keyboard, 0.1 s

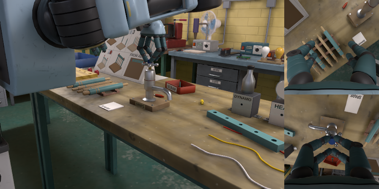R 37 138 876, -1 100 -1, -80 0 60, 7, tips 19 -10 129, 19 12 131, -19 5 128, -19 -5 127. L -173 125 1018, 41 91 4, 9 0 -100, 81, tips 18 48 131, 19 -48 131, -19 -48 131, -19 48 131. Base. Camera 1174, 0 30 95, 100 -1 0

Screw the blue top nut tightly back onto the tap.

R> d1 e3 x7
